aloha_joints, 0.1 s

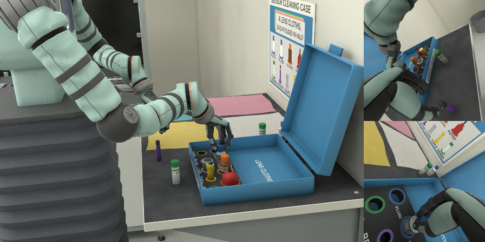R joints 28 12 -50 82 25 -69 53, 445 0 71, 3 -3 -100, 91 41 1, 9, tips 13 29 105, 18 48 105, 3 52 105. L joints 13 46 -59 126 35 -66 46, 269 96 112, -1 -1 -100, -70 72 0, 36, tips 13 -15 105, 18 -64 106, 4 -64 105. Torso joints 458. Base. Camera 224 -1177 591, 9 94 -34, 99 -12 -7
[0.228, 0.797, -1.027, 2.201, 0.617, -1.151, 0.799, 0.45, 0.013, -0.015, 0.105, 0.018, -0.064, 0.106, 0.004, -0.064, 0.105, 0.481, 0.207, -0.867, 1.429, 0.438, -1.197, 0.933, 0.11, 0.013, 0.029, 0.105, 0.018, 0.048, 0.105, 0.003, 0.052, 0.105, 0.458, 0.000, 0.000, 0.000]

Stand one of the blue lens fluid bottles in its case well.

[0.227, 0.797, -1.027, 2.202, 0.617, -1.152, 0.799, 0.45, 0.013, -0.014, 0.105, 0.018, -0.064, 0.106, 0.004, -0.064, 0.105, 0.480, 0.207, -0.866, 1.431, 0.438, -1.199, 0.933, 0.00, 0.012, 0.029, 0.105, 0.018, 0.048, 0.106, 0.003, 0.051, 0.105, 0.458, 0.000, 0.000, 0.000]
